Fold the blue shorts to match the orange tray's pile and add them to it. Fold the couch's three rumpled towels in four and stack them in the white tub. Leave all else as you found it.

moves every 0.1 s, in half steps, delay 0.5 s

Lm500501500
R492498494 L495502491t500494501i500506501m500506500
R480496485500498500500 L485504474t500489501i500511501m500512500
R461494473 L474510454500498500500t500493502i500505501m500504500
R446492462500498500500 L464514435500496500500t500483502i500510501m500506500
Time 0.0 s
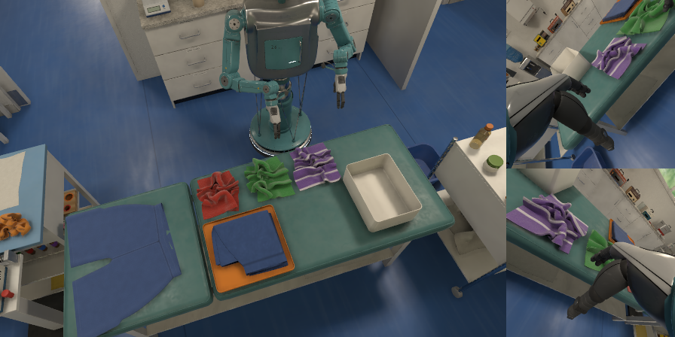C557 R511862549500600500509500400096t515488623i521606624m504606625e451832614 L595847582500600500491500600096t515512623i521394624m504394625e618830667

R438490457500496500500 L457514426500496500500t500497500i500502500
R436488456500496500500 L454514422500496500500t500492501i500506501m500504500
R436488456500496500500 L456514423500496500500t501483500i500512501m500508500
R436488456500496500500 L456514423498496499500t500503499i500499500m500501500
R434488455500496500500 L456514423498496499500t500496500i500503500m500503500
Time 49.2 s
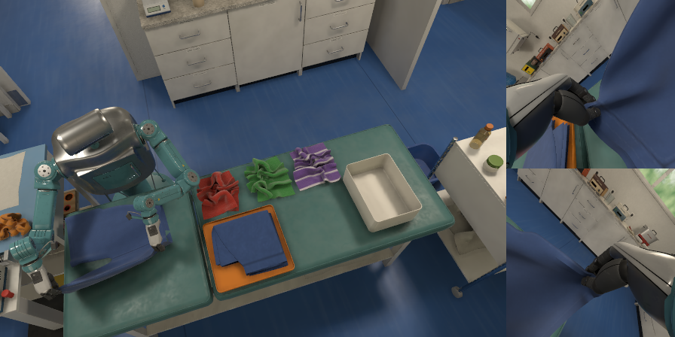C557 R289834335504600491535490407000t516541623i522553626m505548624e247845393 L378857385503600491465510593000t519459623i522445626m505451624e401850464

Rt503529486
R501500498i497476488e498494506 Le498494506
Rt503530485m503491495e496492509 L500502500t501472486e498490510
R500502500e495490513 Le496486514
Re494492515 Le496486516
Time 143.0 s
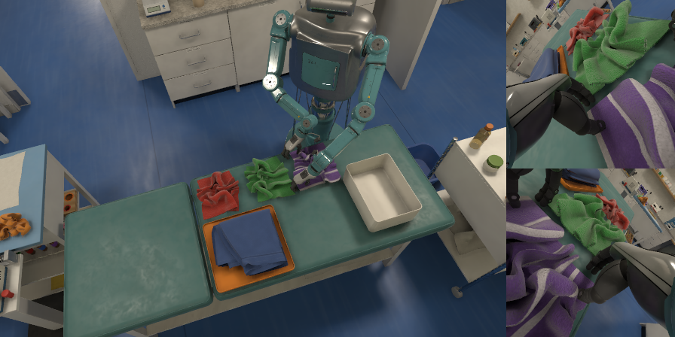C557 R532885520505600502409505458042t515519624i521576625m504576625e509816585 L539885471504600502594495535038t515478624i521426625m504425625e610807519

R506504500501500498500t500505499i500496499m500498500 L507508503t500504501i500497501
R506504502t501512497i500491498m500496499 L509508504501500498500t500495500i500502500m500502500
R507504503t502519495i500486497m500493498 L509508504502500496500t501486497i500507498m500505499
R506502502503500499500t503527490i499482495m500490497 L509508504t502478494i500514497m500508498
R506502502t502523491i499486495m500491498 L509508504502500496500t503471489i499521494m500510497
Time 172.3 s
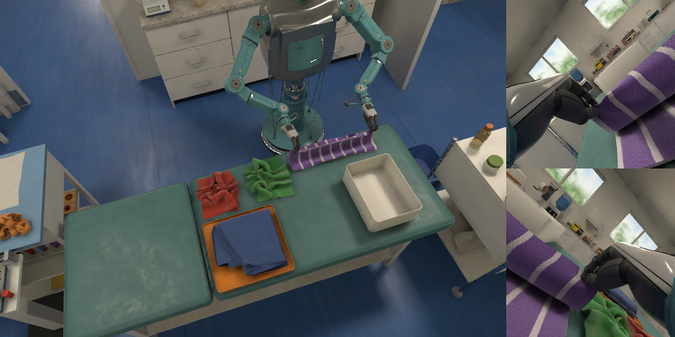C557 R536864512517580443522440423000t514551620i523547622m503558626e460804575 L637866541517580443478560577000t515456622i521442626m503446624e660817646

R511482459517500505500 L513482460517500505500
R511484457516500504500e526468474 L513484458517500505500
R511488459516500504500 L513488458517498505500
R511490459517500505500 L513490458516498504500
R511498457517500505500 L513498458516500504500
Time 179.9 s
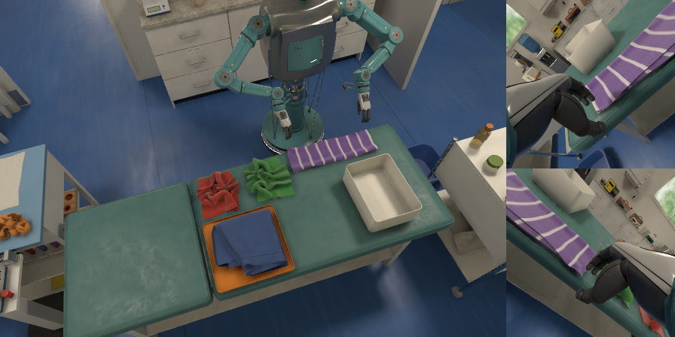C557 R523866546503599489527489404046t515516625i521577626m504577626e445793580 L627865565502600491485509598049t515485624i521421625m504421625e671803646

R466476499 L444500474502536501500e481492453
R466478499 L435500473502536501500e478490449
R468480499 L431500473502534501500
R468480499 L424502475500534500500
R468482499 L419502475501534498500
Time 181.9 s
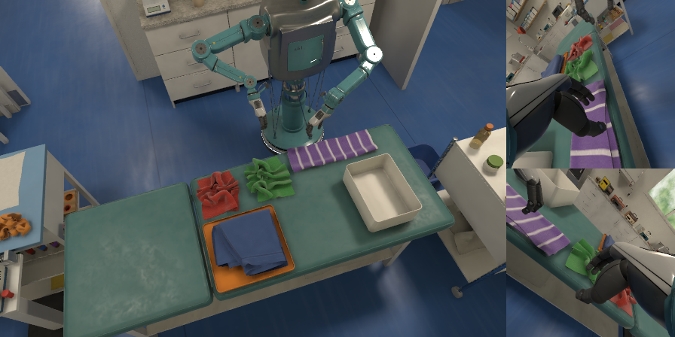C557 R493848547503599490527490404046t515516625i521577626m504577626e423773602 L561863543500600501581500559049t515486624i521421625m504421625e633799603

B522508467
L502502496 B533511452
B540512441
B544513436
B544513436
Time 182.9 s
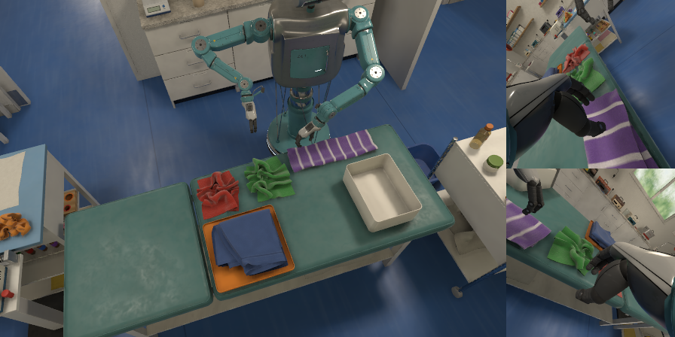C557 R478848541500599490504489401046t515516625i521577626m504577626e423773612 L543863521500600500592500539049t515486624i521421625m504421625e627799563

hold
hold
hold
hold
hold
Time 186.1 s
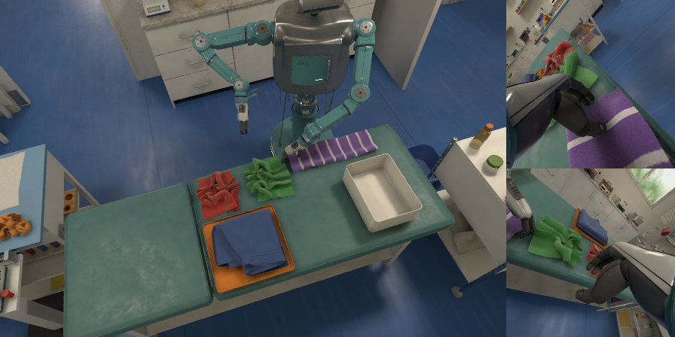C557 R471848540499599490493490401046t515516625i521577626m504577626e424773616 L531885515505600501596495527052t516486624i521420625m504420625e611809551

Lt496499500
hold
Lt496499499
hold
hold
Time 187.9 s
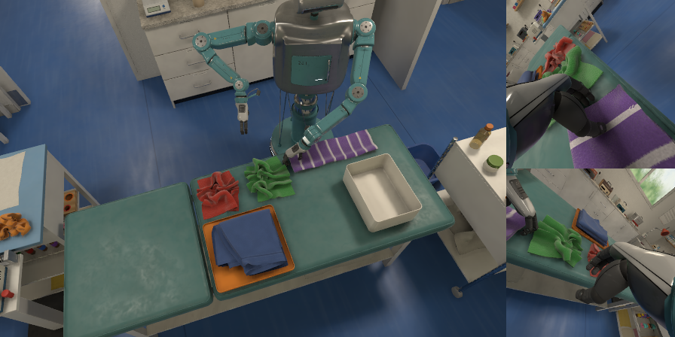C557 R471848541499599490493490401046t515516625i521577626m504577626e424773616 L532885511507600502596493527050t515487624i522421625m504421625e608808551

L501504503t500489498i500502500m500504500
L503504503500500500500t500489498i500504500m500504500
L503504503t500487497i500505499m500505500
L504504502t501485496i500507499m500505499
L504506502t501483495i500508498m500506499
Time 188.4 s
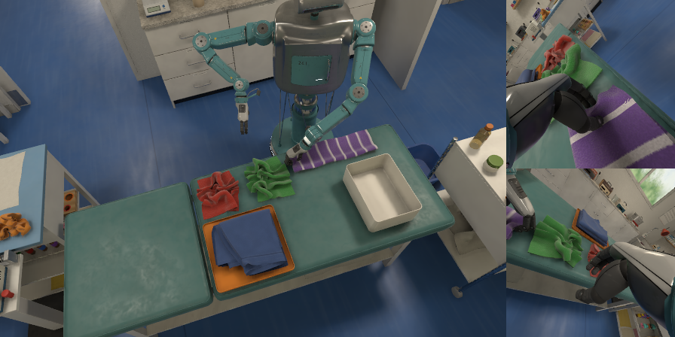C557 R471848541499599490493490401046t515516625i521577626m504577626e424773616 L534885511508600502596492528026t516473623i521435623m504430624e609808551

L503506503t501482495i500508498m500506499
L503504503t501481493i499508497m500506498
L504504502500500500500t502480492i499510497m501507498
L506506502t502479491i499511496m501506498
L506506502t503479491i500512496m500506499
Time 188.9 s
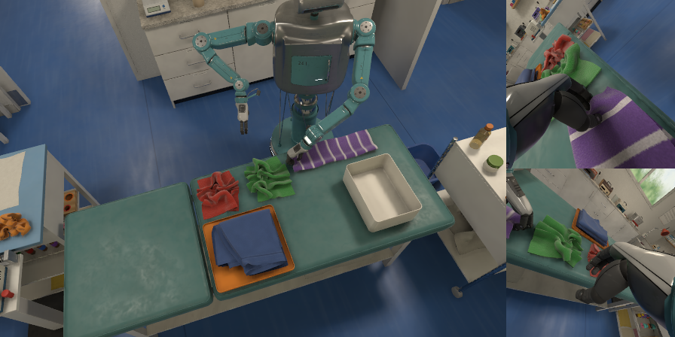C557 R471848541499599490493490401046t515516625i521577626m504577626e424773616 L535885511509600502596491528014t516467623i521441623m504436624e611808550

L507506503t503478490i500513494m500506498
L510506502501500498500t503478490i500515494m500508498
L510508502t503478490
L511508505i498516494
L511508505t502477489m500509496
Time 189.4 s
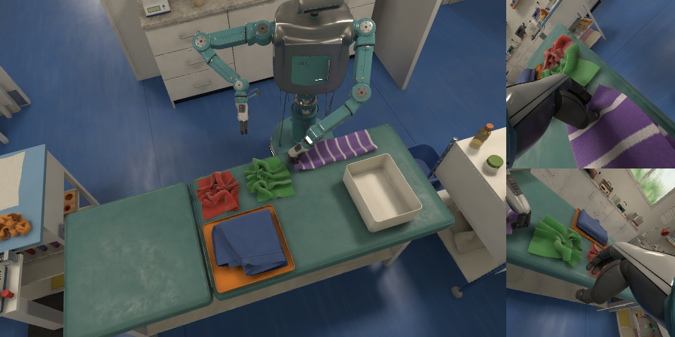C557 R471848540499599490493490401046t515516625i521577626m504577626e424773616 L536885512508600502596492528002t516460621i520444623m505442623e612808550

L513508505i498517493
L514508502502500496500m500509497
Lt504476489i501518493
L508510501
Lm501510496
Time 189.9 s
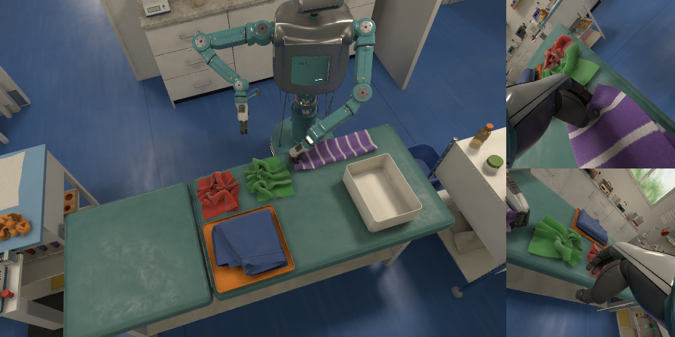C557 R471848540499599490493490401046t515516625i521577626m504577626e424773616 L537885512508600502596492528001t516459622i520443624m504442624e614809550

Lt503475488i499519492
hold
Lm500511496
Lt501473487i492515493
L506510507
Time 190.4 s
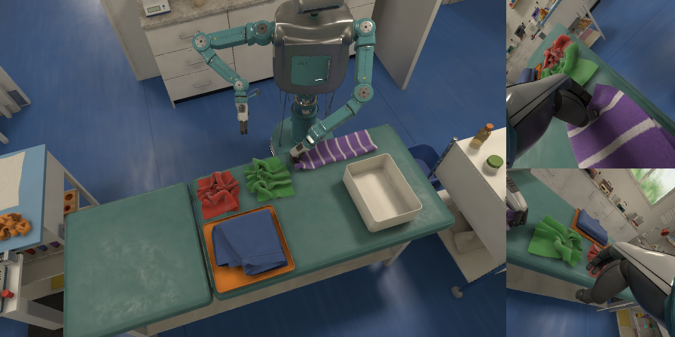C557 R471848540499599490493490401046t515516625i521577626m504577626e424773616 L538885512509600502596491528000t516459622i521444624m504443624e614808550

Lt501473487i494517492m501511495
Li500519491
hold
hold
hold
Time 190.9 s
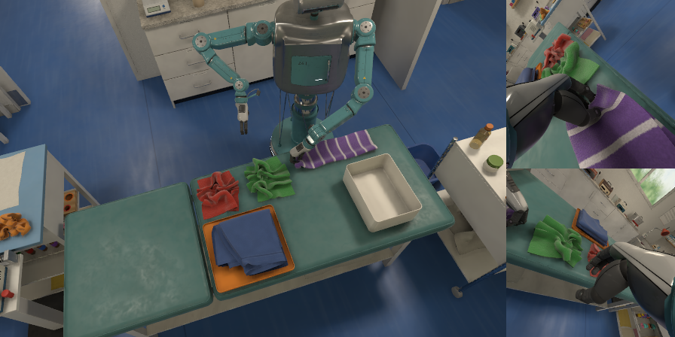C557 R471848540499599490493490401046t515516625i521577626m504577626e424773616 L538885512509600502596491528000t518459623i526446624m504443625e614808550

L507500499
L509488499
L509474499503500499500
L508460501
L507454503501500503500
L509452504
L514454504498500504500
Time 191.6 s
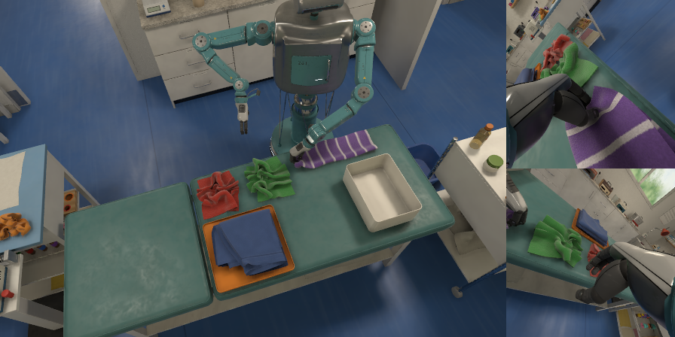C557 R471848540499599490493490401046t515516625i521577626m504577626e424773616 L539884513510600502596490528000t514458622i518445624m503443625e616808550

L514454504498500504500
L514460504500500504500
L511468505
L510476502499500502500
L508482501499500502500
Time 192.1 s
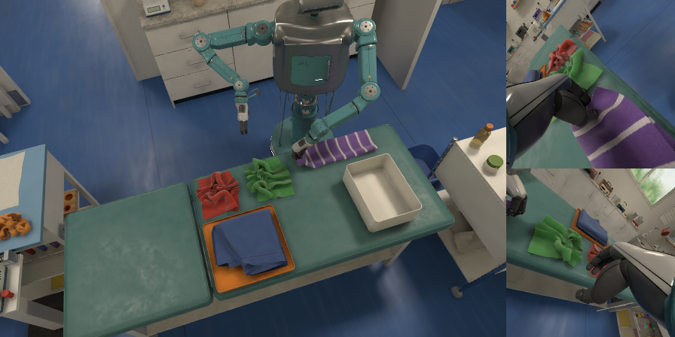C557 R471848540499599490493490401046t515516625i521577626m504577626e424773616 L541874513509600503596491527000t514458622i518445624m503443625e624804547

hold
hold
L500500500
hold
hold
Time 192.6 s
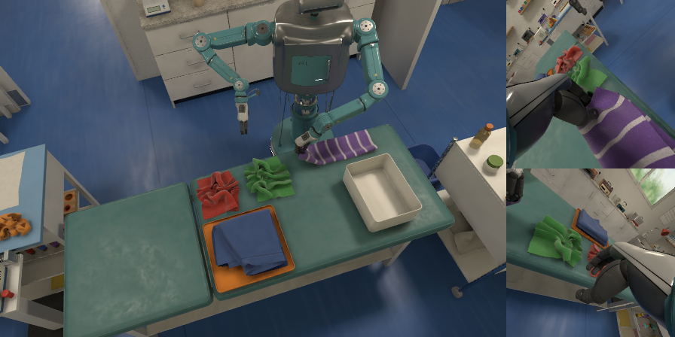C557 R471848540499599490493490401046t515516625i521577626m504577626e424773616 L544865514506600502596494528000t514458622i518445624m503443625e630801546

hold
hold
hold
L509490504499500502500e514490497
L519476506498500504500
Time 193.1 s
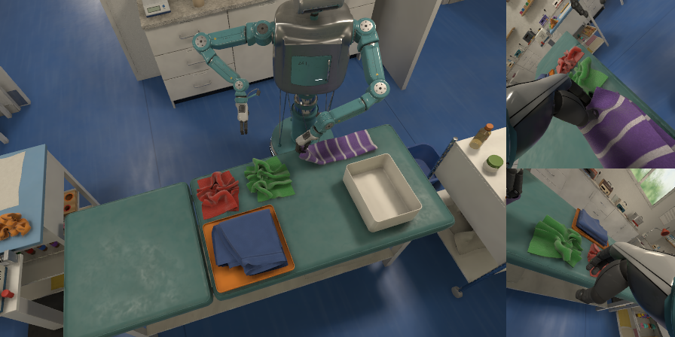C557 R471848540499599490493490401046t515516625i521577626m504577626e424773616 L545864514505600502596494528000t514458622i518445624m503443625e630801546

L534462508498500506500
L543454511499500508500
L549454512498500510500
L551460513498500510500
L553468513498500510500
L554474516498502510500
L558478516499502508500
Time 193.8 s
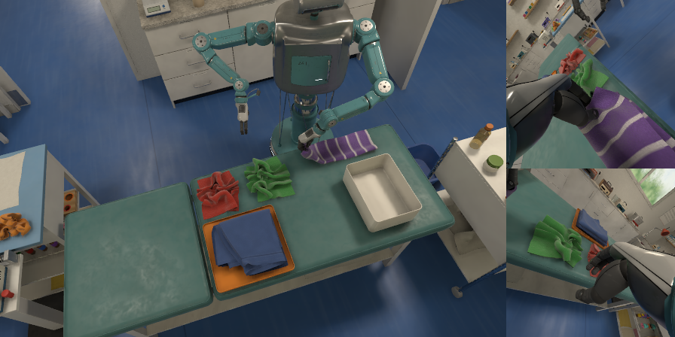C557 R471848540499599490493490401046t515516625i521577626m504577626e424773616 L548860515503600501596497528000t514458622i518445624m503443625e636798546

L561478515498500510500
L564482518498500510500
L566484519498500510500
L565488516498500510500
L565492516498500510500e557478550
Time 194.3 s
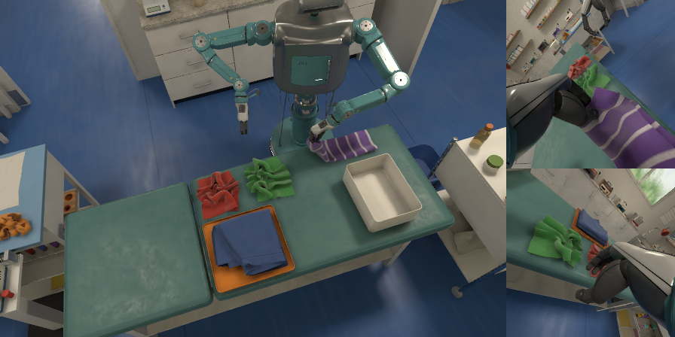C557 R471848540499599490493490401046t515516625i521577626m504577626e424773616 L563849519493600498596507527000t514458622i517445624m503443625e657794554

L564496518498500510500e553476550
L564500518497500512500
L564510518496500514500
L567516517496500514500
L565522516496500514500
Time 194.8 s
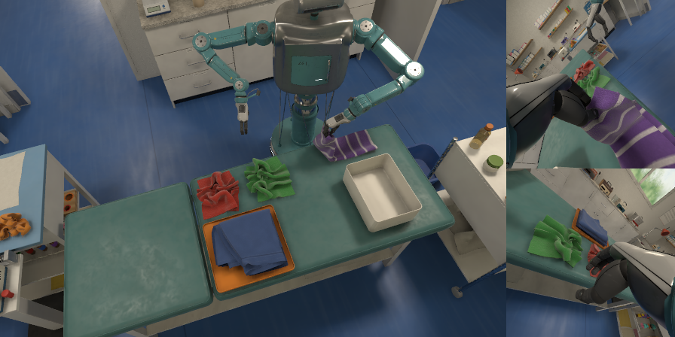C557 R471848540499599490493490401046t515516625i521577626m504577626e424773616 L580845523484599495595517527000t514458622i517445624m503443625e674790566

L563526516496500516500
L560530517496500516500
L560532517496500516500
L557534515496500516500
L555536514496500516500
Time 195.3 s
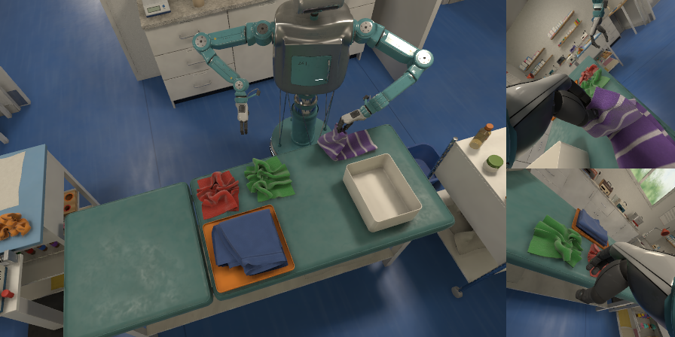C557 R471848540499599490493490401046t515516625i521577626m504577626e424773616 L597846528473596492592528526000t514458622i517445624m503443626e685787581

L551540513495502517500
L549546512493502517500e495536528
L545550512493500517500e488550530
L545554512496500516500e481556529
L543554511496500516500e475562522
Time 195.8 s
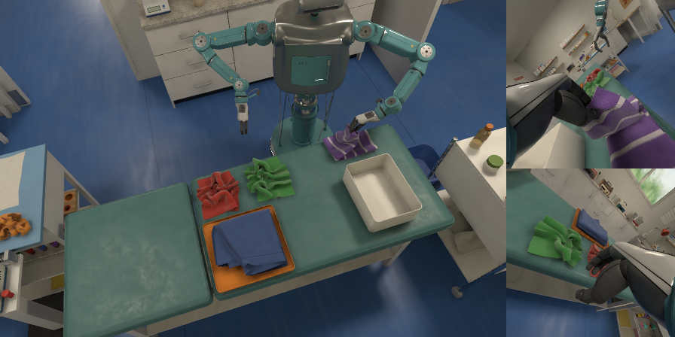C557 R471848540499599490493490401046t515516625i521577626m504577626e424773616 L612854532459591489587542526000t514458622i517445624m503443626e689789593

L539554510496500514500e468564519
L533550509497500512500e467558512
L525544508498500510500e467548506
L517534505498500506500e473538502
L512524503498500504500e480526500
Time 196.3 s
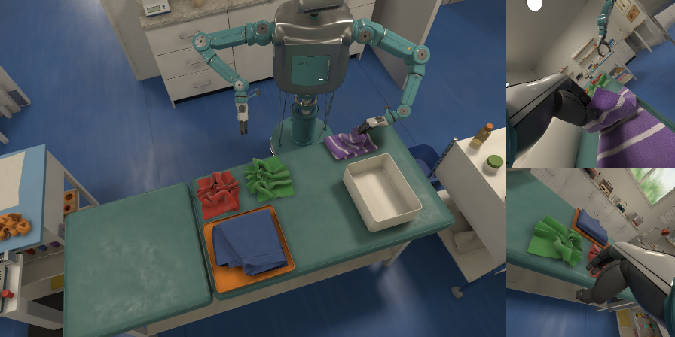C557 R471848540499599490493490401046t515516625i521577626m504577626e424773616 L624867535446583485580556523000t514458622i517445624m503443626e685802600

L507512503e489512500
L502504501
hold
hold
hold
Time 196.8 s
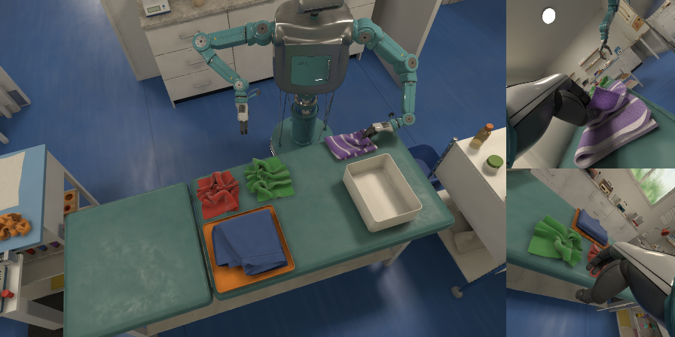C557 R471848540499599490493490401046t515516625i521577626m504577626e424773616 L631878537438577483574564521000t514457622i517445624m503443626e678814602

hold
L506504502
L509508504
L511512505500498500500e491512505
L511510505e491514507
L507508505
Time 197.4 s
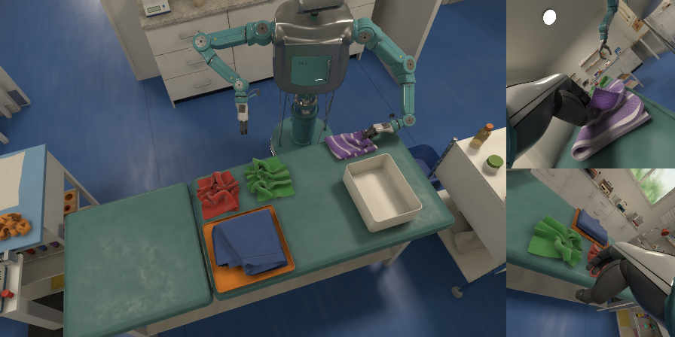C557 R471848540499599490493490401046t515516625i521577626m504577626e424773616 L631879537438577483574564521000t514457622i517445624m503443626e677814601

L504502502
hold
hold
L500500500502500494500t505478490i502517493m502510495
L500500500503500488500t503489496i502510496m501506497
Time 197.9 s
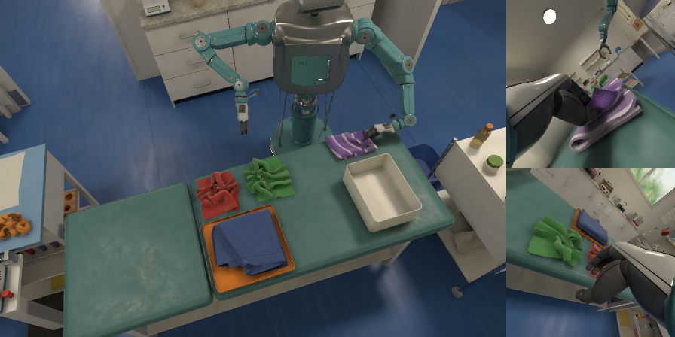C557 R471848540499599490493490401046t515516625i521577626m504577626e424773616 L634881538438577482573564522000t514457622i517445624m503443626e676816602

L502498501503500482500t502507501i503496500m501496499
L504498502506500481500t501508502i503496501m501498499
L506498500507500479500t501514502i503490501m501493499
L506498500507500479500t500509502i502495501m500497500
L507498503507500479500t500509500i501492500m500493500
L507498503507500479500t500502500i500499500m500499500
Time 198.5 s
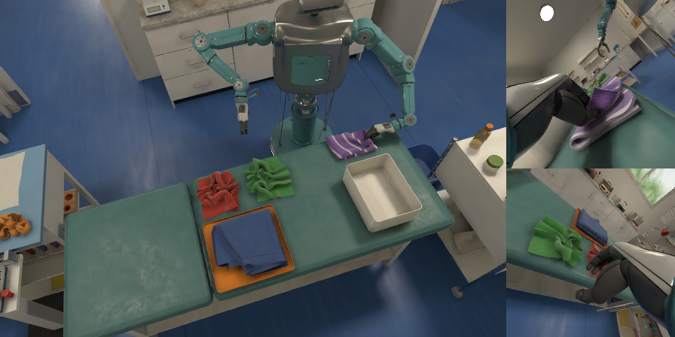C557 R471848540499599490493490401046t515516625i521577626m504577626e424773616 L634881538443580483577560522000t514458623i518444625m503442626e678814603

L510498502507500479500t500505500i499494500m500494500
L512498503506500481500t500501500i499498500m500498500
L514498504504500480500t500507500i500493500m500493500
L514498504506500481500t500502500i500499500m500499500
L516498504505500483500t500507500i500494500m500494500
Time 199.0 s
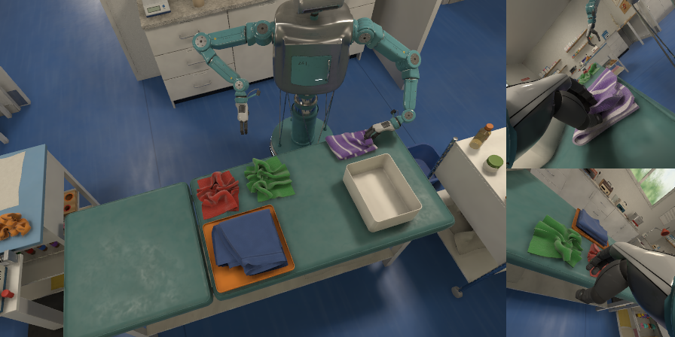C557 R471848540499599490493490401046t515516625i521577626m504577626e424773616 L636881539459591488587542525023t515472625i522435625m504435625e683806604

L517498505504500484500t500502500i500499500m500499500
L517500505504500486500t500505500i500495500m500495500
L517500505504500486500
L519498506503500488500
L519496506504500491500
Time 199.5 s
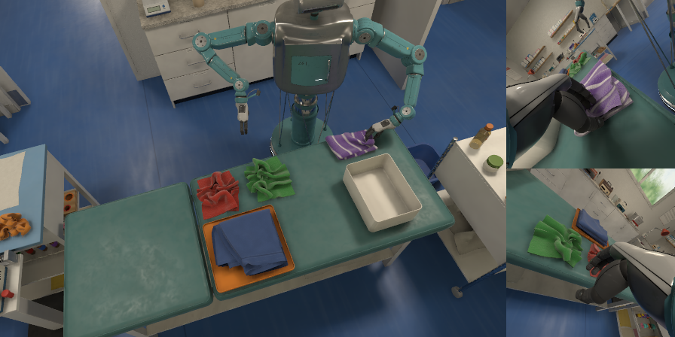C557 R471848540499599490493490401046t515516625i521577626m504577626e424773616 L640881540477597493593524527033t515477625i521429626m504429625e687799603

L519498506503500493500
L517496505502500494500
L517490505502500496500
L517482505
L514474504
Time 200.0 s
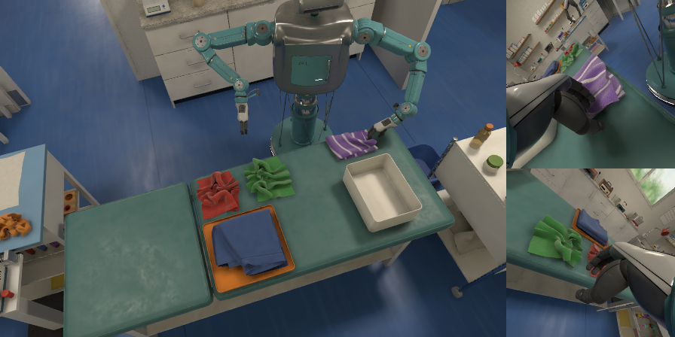C557 R471848540499599490493490401046t515516625i521577626m504577626e424773616 L645881541488599496595512528043t515482625i521424626m504424625e689794602

L508464501
L498454499
L488448497
L490464498
hold
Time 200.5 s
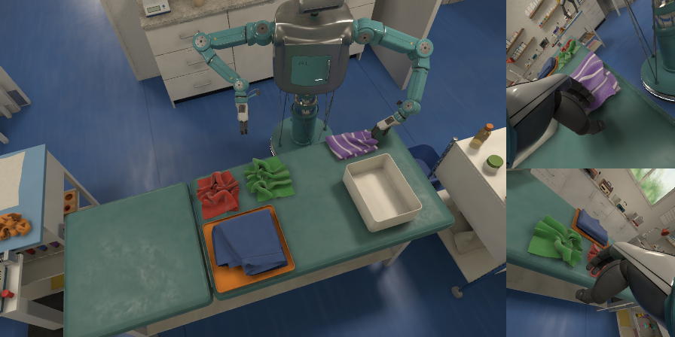C557 R471848540499599490493490401046t515516625i521577626m504577626e424773616 L650878543492600498596508528043t515482625i521424626m504424625e691789603

hold
hold
hold
L485500500502500496500
L471502503502502490500
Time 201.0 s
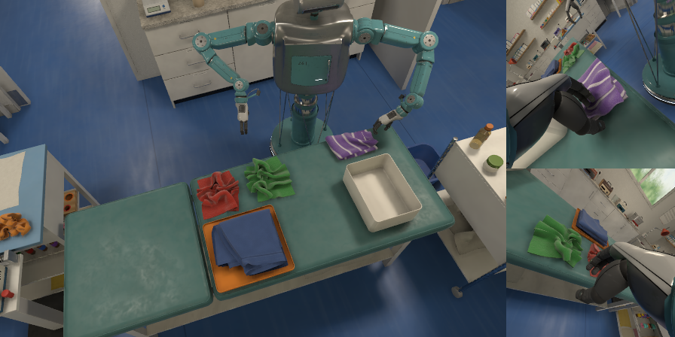C557 R471848540499599490493490401046t515516625i521577626m504577626e424773616 L649868543492600498596508528043t515482625i521424626m504424625e693781603

L455504505505502483500
L448506506507500479500
L448508504507500479500
L455510503507500479500
L465518501505500483500
L474524500504500486500
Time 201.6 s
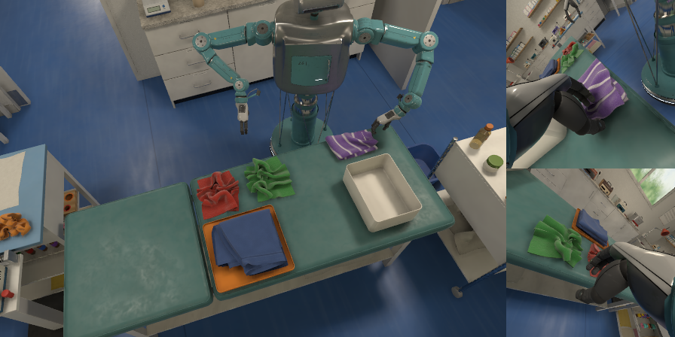C557 R471848540499599490493490401046t515516625i521577626m504577626e424773616 L646868543497600499596503527043t514482625i521424626m504424625e693782602

L480532500501500492500
L484534502500500494500
L490532502
L496524500501500498500
L500514500501500498500
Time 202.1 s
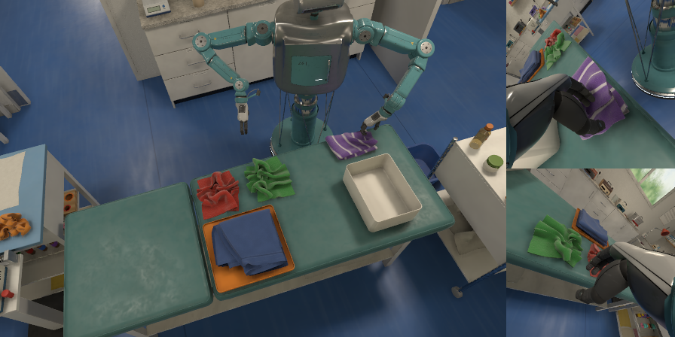C557 R471848540499599490493490401046t515516625i521577626m504577626e424773616 L635871544515599505595485527044t515482625i521424626m504424625e689792598

L500504500
hold
hold
hold
hold
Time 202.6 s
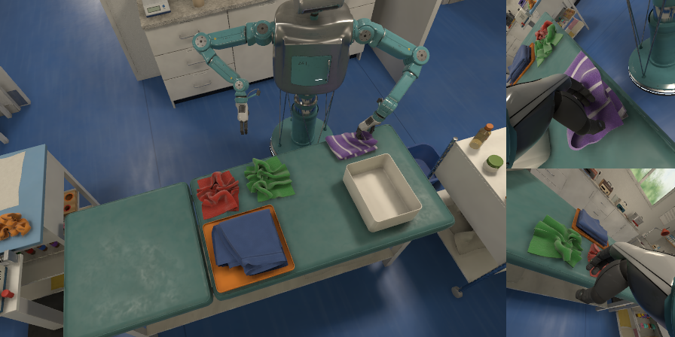C557 R471848540499599490493490401046t515516625i521577626m504577626e424773616 L632879544519598506594480527044t515482625i521424626m504424625e686798597

L500504500500498500500
L500510500
L502512501
L502510501
L500504500
L500500500
L506500502
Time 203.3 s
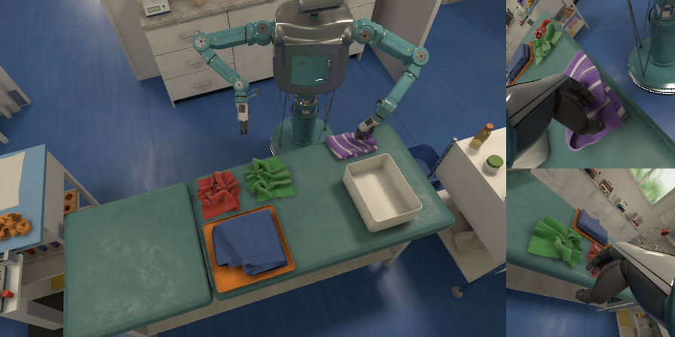C557 R471848540499599490493490401046t515516625i521577626m504577626e424773616 L632880544519598506594480527043t515482625i521424626m504424625e686799597

L512500507
L518500510
L519500512
L517500511
L517500511
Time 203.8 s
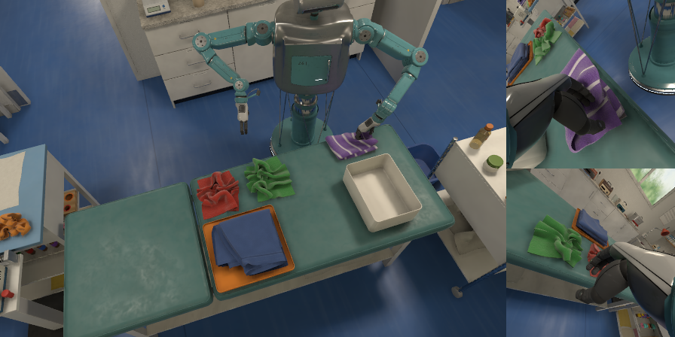C557 R471848540499599490493490401046t515516625i521577626m504577626e424773616 L632881544519598505594480527044t515482625i521424625m504424625e686799597

L517500511
L517500511
L516498509
L514498508m499500501
L508500506
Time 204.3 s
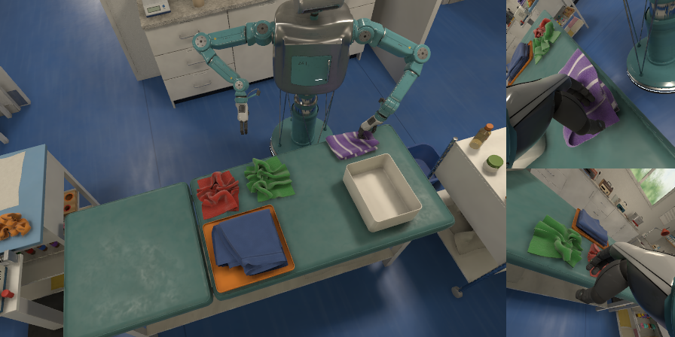C557 R471848540499599490493490401046t515516625i521577626m504577626e424773616 L637880547519598505594480527044t515482625i521423626m504423625e688795599

Li500502499
Lm500501500
hold
Lm501502499
L502492501t501502500i501497500m501499499
